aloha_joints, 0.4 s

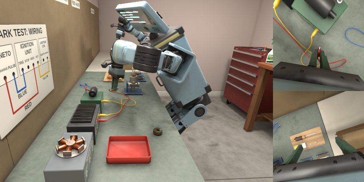R joints 157 81 -84 120 -78 109 -134, 404 -412 265, 30 -3 -95, -9 -100 0, 110. L joints 145 61 -104 137 93 -88 101, 395 253 94, 14 6 -99, 44 -90 0, 10. Torso joints 317. Base. Camera 349 1191 436, -8 -93 -35, -100 7 4
[2.532, 1.056, -1.812, 2.390, 1.620, -1.528, 1.768, 0.09, 2.736, 1.415, -1.470, 2.099, -1.355, 1.896, -2.340, 1.00, 0.317, 0.000, 0.000, 0.000]

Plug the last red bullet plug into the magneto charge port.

[2.543, 1.425, -1.827, 2.355, 1.565, -1.594, 1.285, 0.00, 2.734, 1.415, -1.471, 2.099, -1.357, 1.895, -2.340, 1.00, 0.318, 0.000, 0.000, 0.000]
